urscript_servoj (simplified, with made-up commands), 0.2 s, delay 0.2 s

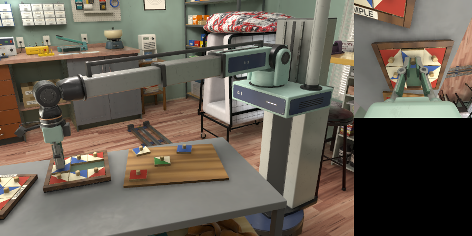R joints -4 89 247 247 0 -89 15, 1000 72 45, 0 0 -100, -19 -98 0, 12. Torso joints 582. Base. Camera 1031 948 475, -44 -83 -34, -88 47 -3
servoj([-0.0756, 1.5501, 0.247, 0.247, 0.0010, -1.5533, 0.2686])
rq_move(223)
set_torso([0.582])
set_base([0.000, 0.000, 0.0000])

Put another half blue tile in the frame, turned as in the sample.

servoj([-0.0753, 1.5427, 0.248, 0.248, 0.0010, -1.5454, 0.2681])
rq_move(255)
